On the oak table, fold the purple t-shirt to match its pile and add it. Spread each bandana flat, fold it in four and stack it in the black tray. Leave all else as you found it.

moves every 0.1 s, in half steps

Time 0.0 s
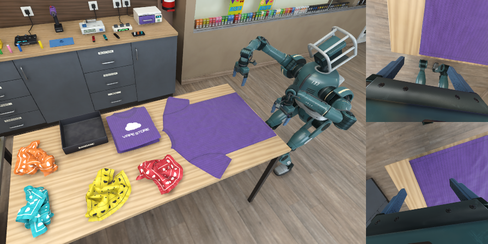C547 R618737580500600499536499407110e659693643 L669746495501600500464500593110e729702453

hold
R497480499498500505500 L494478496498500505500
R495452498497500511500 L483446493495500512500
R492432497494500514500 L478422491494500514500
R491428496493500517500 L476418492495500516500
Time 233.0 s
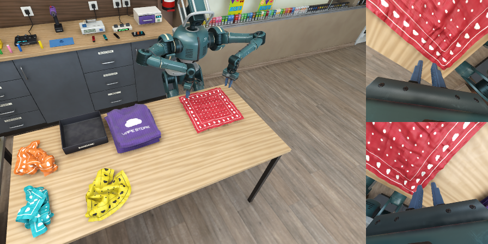C547 R527755553500600500476500403022e454680549 L604755588500600500425500566022e655682640

R508490467500464500503 L511488465500526500500
R508492467500464500500 L512490467500524500500
R507494470500466500500 L511492469499524498503
R507494470500466500500 L509492470499524498500
R506494472500468500500e508496498 L509494470500524500500
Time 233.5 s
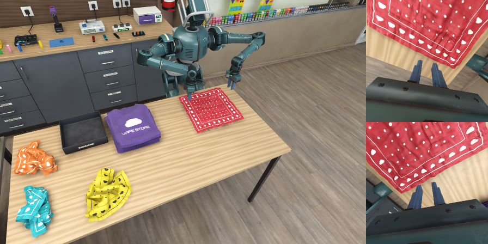C547 R529753544500600500508500400025e455681549 L607753579500600500443500582025e653681636

R505496475500470500500 L508496471500522500500
R504496478500472500500 L507496474500520500500
R502496479500474500500 L506496477500518500500
R503498480500476500500 L505498479500518500500
R502500483500478500500 L504500482500516500500
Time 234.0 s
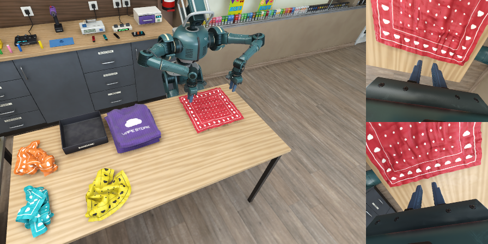C547 R530752539500600500533500406025e457681548 L609752573500600500459500591025e651682633

R503500487500484500500 L504500487500510500500
hold
hold
R500500500 L500500500
hold
R499508498 L501508497
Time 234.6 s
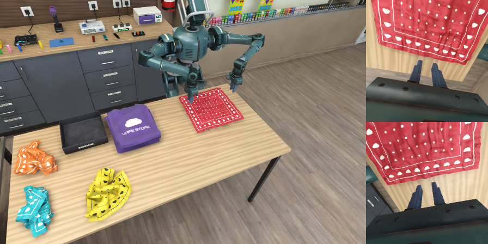C547 R531752537500600500538500407025e457681548 L609752571500600500462500592025e651682632

R498522496 L502522499
R500534496 L504534498
R500540496500498500500 L504542498
R500546496 L504548498e499514494
R498550496e511516495 L504550498
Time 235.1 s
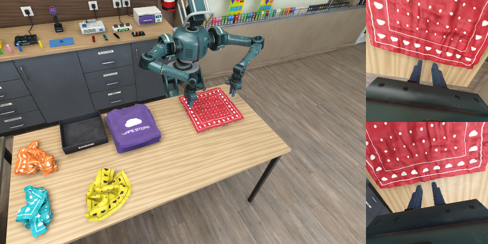C547 R531763536500600500538500408025e458686547 L610763571500600501462500592025e651686630

R501552497 L503552496
R501552497500498500500 L502554499498498501500
R499552498 L502552499
R498548501 L502548499
R500542500 L500544500
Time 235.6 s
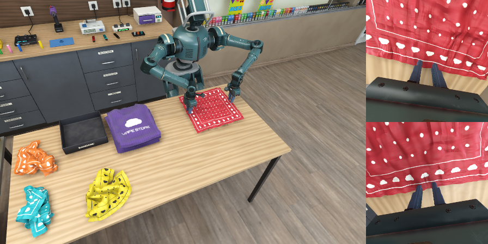C547 R530776536500600500539500408025e461691545 L611777571500600500461500592025e650693628

R499536498 L500538500
R500526500 L500526500
R500512500 L500512500
hold
hold
hold
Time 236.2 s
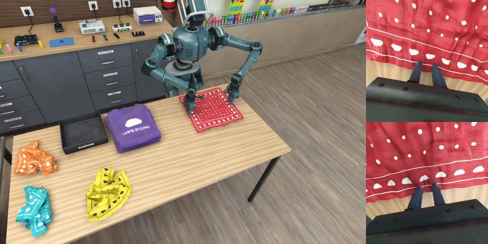C547 R531780536500600500539500408025e462694544 L611781571500600500461500592025e650696627

R500504500500500500495 L500504500500500500495
hold
hold
hold
hold
hold
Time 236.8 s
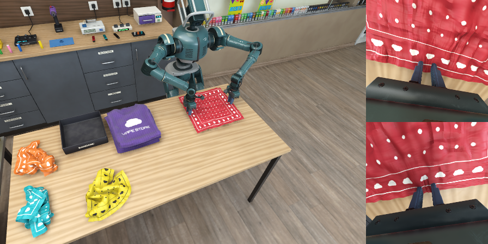C547 R531780536500600500539500408020e462694544 L611781571500600500461500592021e650696627

hold
hold
R498504501500500500496 L500504500500500500496
hold
hold
hold
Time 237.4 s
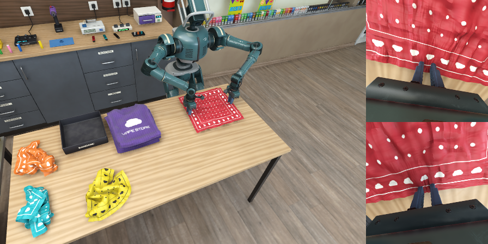C547 R531780536500600500539499408017e462694544 L611781571500600500461500592017e650696627

R500504500501500502495 L500504500500500500495
hold
hold
hold
R498504501500500500497 L500504500500500500497
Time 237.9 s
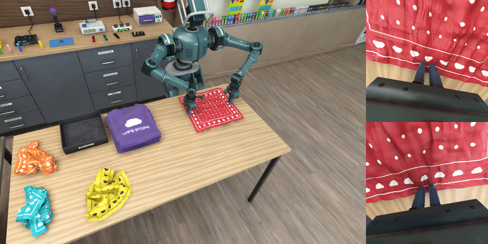C547 R531780536500600500539500408009e462694544 L611781571500600500461500592009e650696627

L500504500500500500505
hold
hold
R500504500500500500497 L498504501502500499505
hold
R498504501502500499506
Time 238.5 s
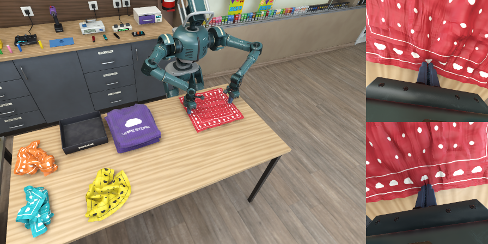C547 R531780536500600499540499408002e462694544 L611781570501600500461500592004e650696626

L501504502
R499504498501500502495 L501504502501500502490
hold
R498504501
hold
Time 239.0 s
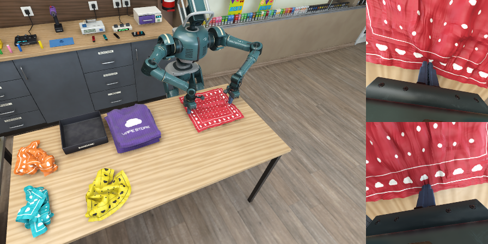C547 R531780536500600500540500408000e462694544 L611781570500600500461500592002e650696627

hold
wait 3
R498492501
R498484501500500500510
R500484500
hold
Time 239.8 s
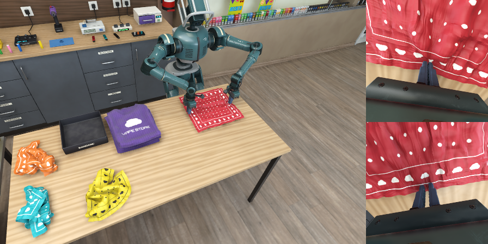C547 R530778536500600500540500408010e461693545 L611781570500600500461500592002e650696627

hold
R499500498500502500509
R499498498
R500498500500500500510
R500498500
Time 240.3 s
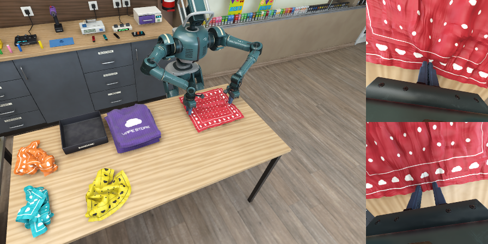C547 R530778536500600500539500408029e461693545 L611781570500600500461500592002e650696627

hold
hold
R500500500500500500509
hold
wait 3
R499504498
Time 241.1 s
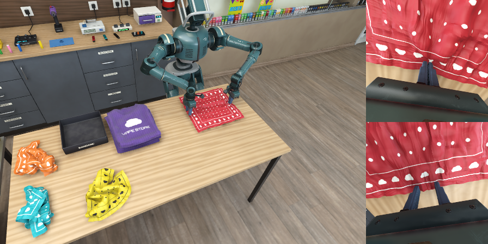C547 R530777536500600500539500408038e461693545 L611781570500600500461500592002e650696627

R499510498
R500512500
R502512499
R500514500
R500512500
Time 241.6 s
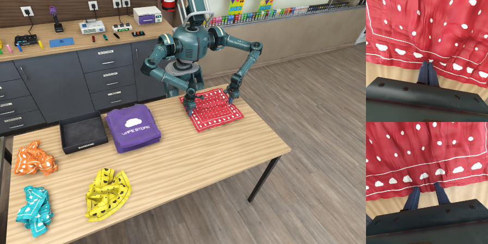C547 R530780536500600500539500408038e461694545 L611781570500600500461500592002e650696627

R500508500
hold
hold
R500506500500500500496
Re506494499
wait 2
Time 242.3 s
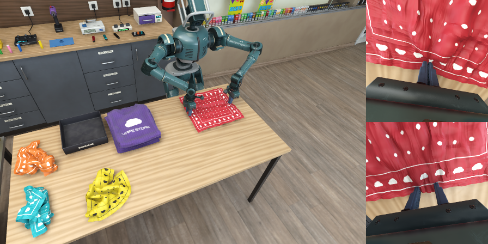C547 R530780536500600500539500408034e462693544 L611781570500600500461500592002e650696627

hold
R498506501500500500496
hold
hold
hold
R500506500500500500496
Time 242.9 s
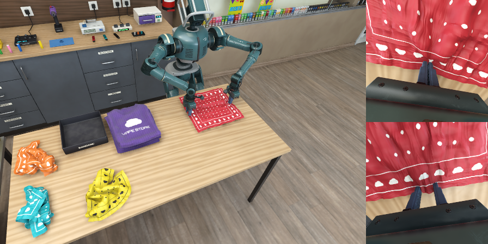C547 R530780536500600499539499408030e462693545 L611781570500600500461500592002e650696627

hold
hold
hold
R497506499501500502496
hold
hold
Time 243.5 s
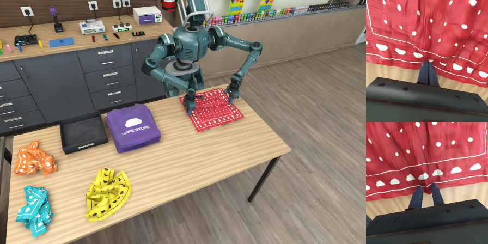C547 R530780536500600500539500408023e462693544 L611781570500600500461500592002e650696627

hold
R498506501500500500496
hold
hold
hold
R499506498500500500496
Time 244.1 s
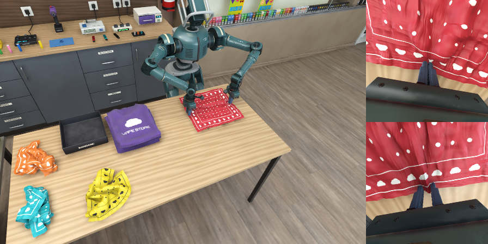C547 R530780536500600500539500408019e462693545 L611781570500600500461500592002e650696627

hold
hold
R498506501
R498506501500500500496
hold
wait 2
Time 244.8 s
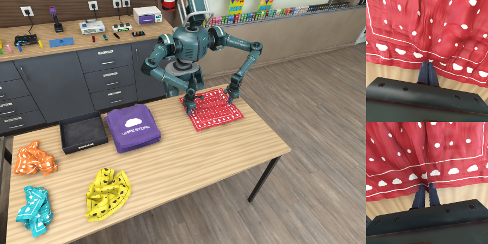C547 R530780536501600499539499408011e462693545 L611781570500600500461500592002e650696627

R497506499501500502497
hold
hold
hold
R499506498500500500497
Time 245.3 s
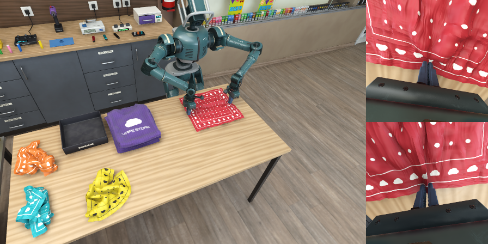C547 R530780536500600500540500408004e462693545 L611781570500600500461500592002e650696627

hold
R498506501500500500504
hold
R498506501501502502495
hold
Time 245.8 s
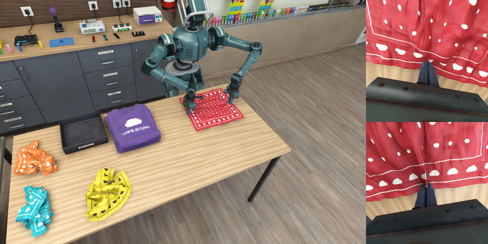C547 R530780535500600500539500408003e462693545 L611781570500600500461500592002e650696627

hold
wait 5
R500496500500498500500 L500492500500498500500
R499484498 L502482499
R501470497 L502470499500498500500e503482505
R503464496500498500500 L502464499e499474503
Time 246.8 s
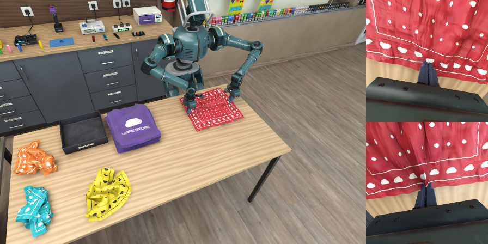C547 R530777535500600500540500408003e461692545 L611777570500600500460500592002e650694627

R504468498 L501468497500498500500e499478503
R502476499 L502476499
R502484499 L502484499
hold
hold
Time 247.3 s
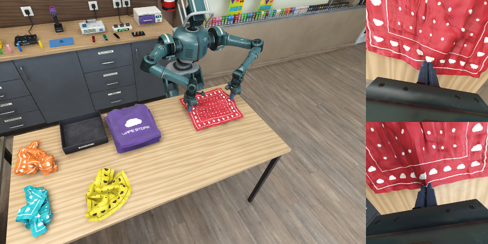C547 R531771535500600500540500409003e461689545 L611772570500600500459500591002e650691628

hold
R503486496 L503486496
R505470493500498500500 L505470493500498500500
R508460489 L507462492
R508460489 L507460492
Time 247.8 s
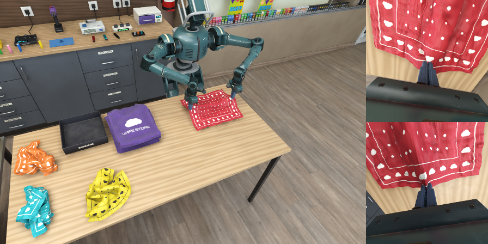C547 R532765533500600500541500409003e461687546 L612765569500600500459500591002e650689629

R509456486 L508454489
R511452486 L510452488
R514448484 L512450485
R515448481500498500500 L513450482500498500500
R514448479 L513448482e492472497
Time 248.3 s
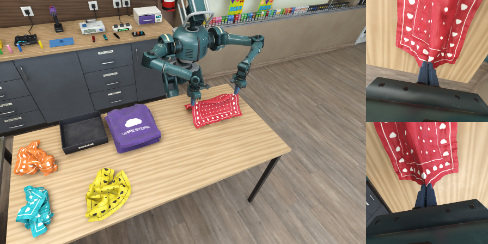C547 R535751529500600500542500409003e462683546 L615752564500600500458500591002e650684630

R516448478 L515448481
R516448478 L515448481
R517450476e521476502 L514452479
R517454476 L516454478
R517458476 L518456477
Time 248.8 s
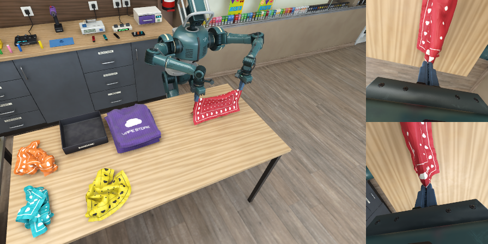C547 R540738522500600500542500409003e468677546 L620738559500600500458500591002e648679628

R518460477 L518460477
R518464477 L514464479
R514468479 L513468482499498498500
R513474482 L512474485
R508484489 L508486489
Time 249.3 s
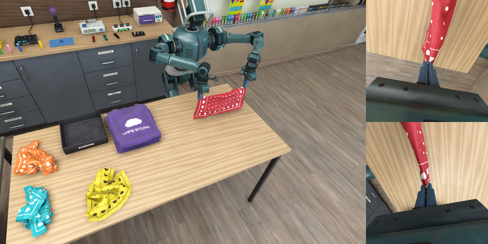C547 R544729517500600500542500409003e474674546 L623729554500600500457500590002e645676626

L503496496500500500500
L500500500
hold
hold
hold
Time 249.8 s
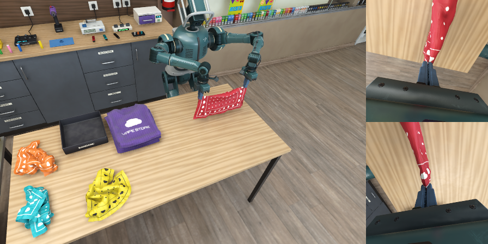C547 R544729517500600500542500409003e474674547 L624729554500600500457500590002e645676625

hold
hold
hold
hold
hold
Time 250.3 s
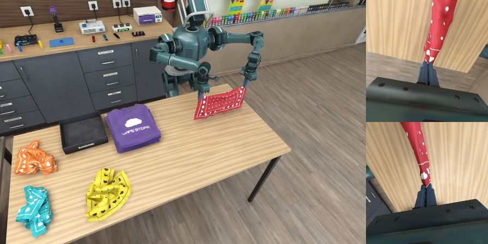C547 R544729517500600500542500409003e474674547 L624729554500600500457500590002e645676625

hold
hold
hold
hold
hold
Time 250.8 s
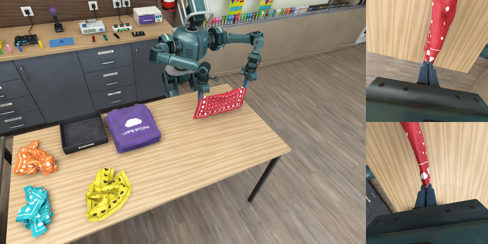C547 R544729517500600500542500409003e474674547 L624729554500600500457500590002e645676625

hold
hold
hold
hold
R496508506 L496508506
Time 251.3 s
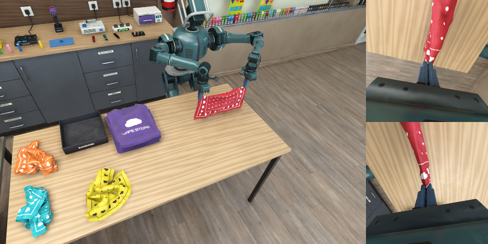C547 R544729517500600500542500409003e474674547 L624729554500600500457500590002e645676625

R493518513 L496518513
R490524516 L496524518e511504512
R491524518 L492524520e509500513
R489526519 L490526521
R490530521 L490528521
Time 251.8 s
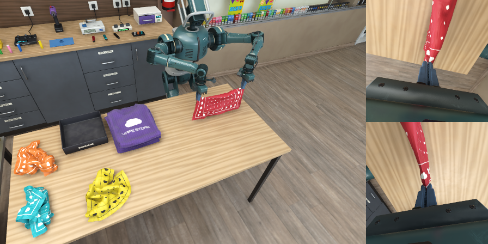C547 R541736522500600499542499409003e470676546 L622736559500600500457500590002e647677629

R489532522499498498500 L490530521497500499500
R490532523 L490532523
R488532524497500499500 L490532523497500499500
R488534524 L490534523497500499500
R489534526496500497500 L489534526496500497500
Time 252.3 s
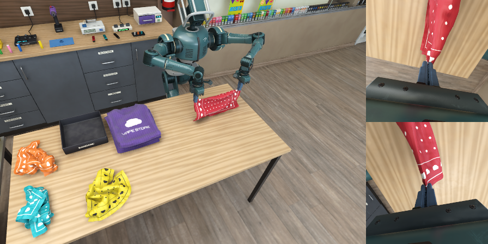C547 R538745528501600497542497410003e465679546 L619745565502600497457503590002e651680633

R488534529496500497500e481504503 L486534530496500497500
R486534530496500497500 L486534530496500500500
R486534530496500497500 L486536530496500500500
R485536532497500499500 L487536531496500497500e507504514
R485536532496500500500 L485534532496500497500
